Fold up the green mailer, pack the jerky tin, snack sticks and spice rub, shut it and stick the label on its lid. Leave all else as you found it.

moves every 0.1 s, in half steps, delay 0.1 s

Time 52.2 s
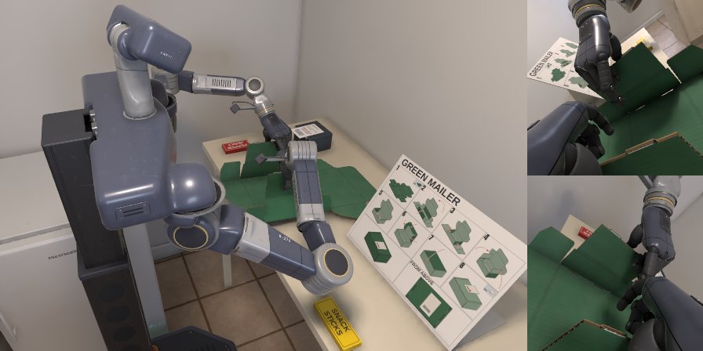C536 R517683500498599517489483598044t515506620i515587620m506544574r490540566l479539560e533667395 L511683531510599486443517580044t516493619i515414620m506456574r490460566l479461560e417634569

R526446422e501480439 L468444570e476488496
R518472445 L478470548e487494498
R508492477t499501500 L492492517t499500500
R503500495t499499500 Lt499502500
Rt499498500
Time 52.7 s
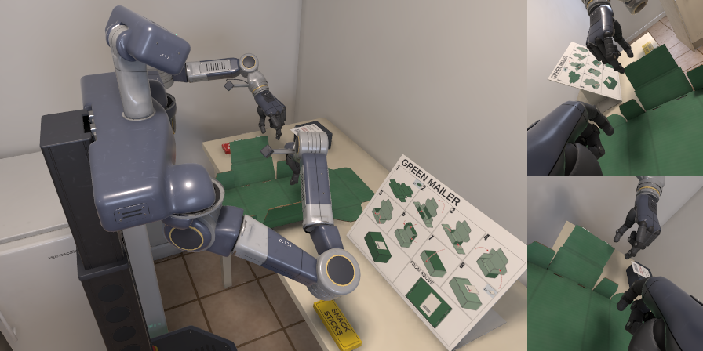C536 R521671488498598518489482598041t516509619i515587620m506544574r490540566l479539560e535662386 L506670542510599486442517580041t516491619i515414620m506456574r490460566l479461560e412630569

hold
hold
Lt500502502i501497502m500500504r500500501
L499498498t502507504i502491504m499499520r500502512l501501504
Lt498514505i505485505m498478542r499492537l501499526
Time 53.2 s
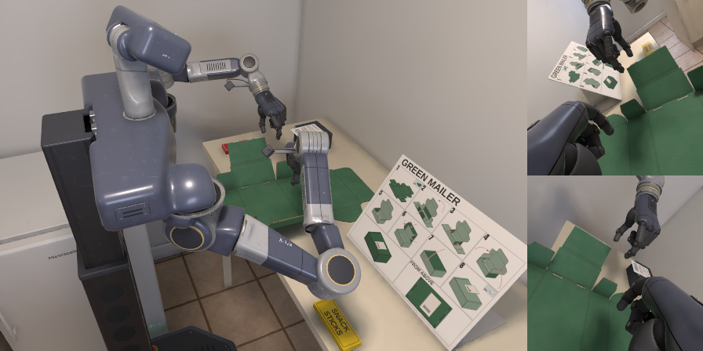C536 R521671488498598517490482598043t515507619i515587620m506544574r490540566l479539560e535662386 L506671542510599486442517580044t515493619i515413621m506456575r490460566l479461560e412630569

Lt498515503i505488503m498445545r497459554l497476546
Lt500512500i504491499m499446530r498436543l492442540
Lt501506499i502496499m500462509r499442519l491439519
Lm500481500l496461500
Lr500488498l500485495
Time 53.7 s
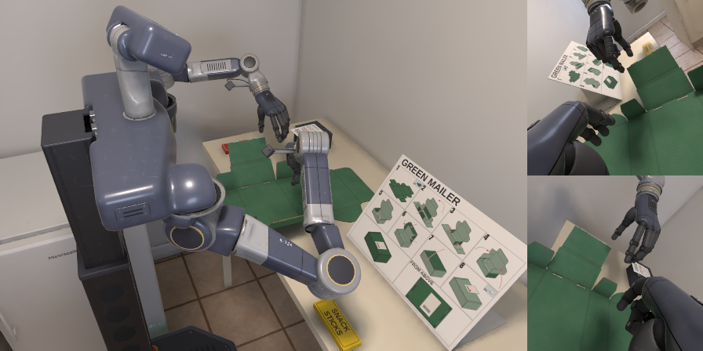C536 R521671488498598517490482598043t515507619i515587620m506544574r490540566l479539560e535662386 L507671542510599486442517580096t515511623i520397625m504403626r488405624l472413609e413630569

Ll501493496
Ri501500501 Lr500498499
Rt500497502i501504503m500500505r500500501
Rt501492504i503510505m499503522r500499515l501498506
Rt500487505i505515504m498526543r498510540l500502528
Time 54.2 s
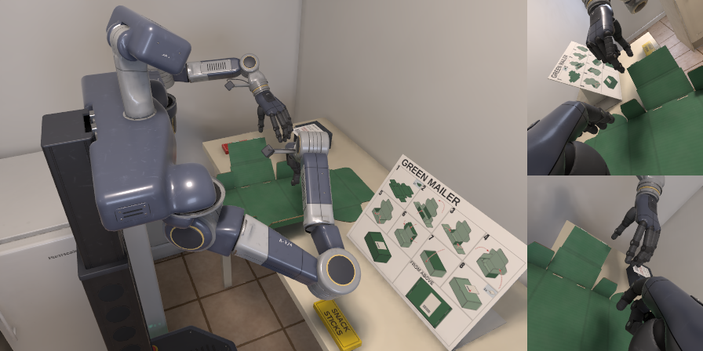C536 R521671488498598517490482598044t515506619i515588621m506544575r490540566l479539560e535662386 L507671542510599486442517580096t515512623i521394624m504394625r488394622l472396602e413630569

Rt499486503i505513502m498549544r496544554l496527547
Rt501489501i504506501m499559528r496566540l491561538
Rt500494499i502503499m500535509r498557516l491561516
Rm500520500r501530500l496537497
Ri500502499r501510498l501513494
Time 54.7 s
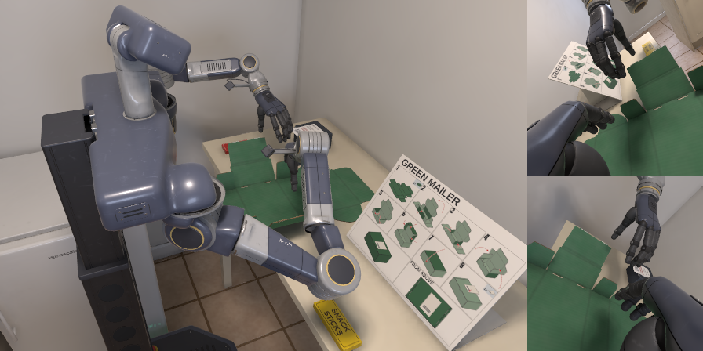C536 R521671488498598517490482598096t516489623i521604625m504599626r486597624l472590609e535662386 L507671542510599486442517580096t515512623i521394624m504394625r488394621l472396602e413630569

Rr501503499l501507496
hold
R490504495499498496500t500509501i500490501m500494500r500496500l499493503 L501502498502504499500t500495501i500505501m500505500r500506500l500503502
R460518482498492484500t500516501i500483501m500488500r500488500l500488505 L509516502506512500500t500488501i500512501m500512500r500513500l500508505
R429534470497486474500t500515501i500484501m500488500l500488504 L516532506509520502500t500487501i500512501m500512500r500512500
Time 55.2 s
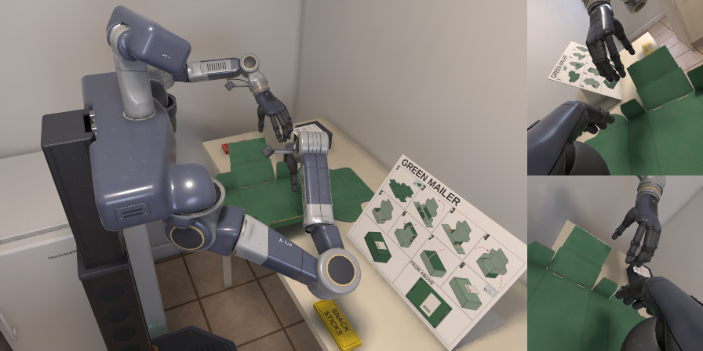C536 R521671488499599517489483598096t515490623i521604624m504605625r487606622l473599605e535662386 L507671542510599487443517580096t515511623i521395625m504395625r488395621l472396602e413630569

R415542466496482470500t500513500i500486500m500488500r500489500l500487501e497500490 L521538509511522503500t500487500i500512500m500512500r500512500l500506503
R415542466493480469500t500513500i500486500m500488500r500489500 L523538508513524502500t500488500i500512500m500512500r500512500l501507503
R415542464493480469500t500514500i500487500m500488500r500488500 L521536509513524501500t500487500i500512500m500512500r500512500l501508503
R415542464494482471500t500512500i500488500m500488500r500489500l499495499 L521536509513524501500t500486500i500512500m500512500r500512500l500509502e554504499
R413542467496482470500t500509500i500495500m500488500r500488500l500497500 L521536509513524502500t500488500i500512500m500512500r500512500l500511501e555498497
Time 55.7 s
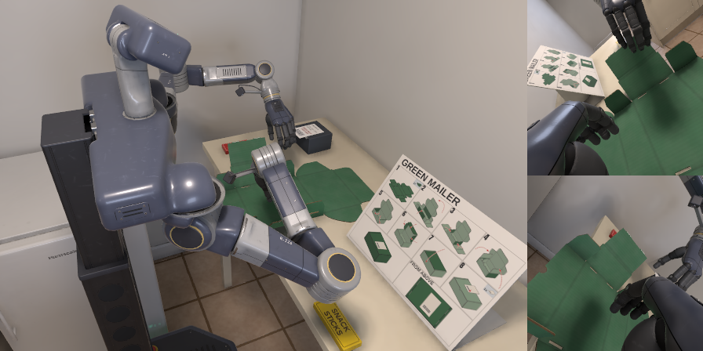C536 R501682479524596514470494595054t515513624i521578625m504585625r487587622l473578609e535662386 L512681545506600495461507592061t515491624i521416625m504415625r488415621l473408608e426633570

R423540470496482472500t500502500i500496500m500489500r500489500l500496500 L519534507513520502500t500495500i500506500m500508500r500506500l500510500
R455522480497490482500t500502500m500495500r500495500 L511520503508512500500t500491499i500505499m500503499r500505500l500510500
R483506492t500499500i500499500m500501500r500496500 Lt500499500i500503500m500503500r500503500l500502500
R497500497t500510498i500495499m500499499 Lt500498500m500503500l500504500
Rt500502500i500500501m500498500 Lt501491499i500506500m500504500l500503500
